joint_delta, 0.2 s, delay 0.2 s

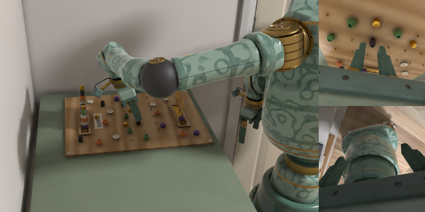R joints -7 4 -41 118 40 -131 86, 228 -61 715, 0 0 -100, 0 -100 0, 110. L joints 84 59 -90 90 133 -99 106, 456 319 887, -24 -25 -94, 73 -69 0, 25. Torso joints 311. Base. Camera -252 1215 1583, 49 -71 -50, -81 -59 3

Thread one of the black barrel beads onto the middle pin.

L474491500485476527478500 B500500500
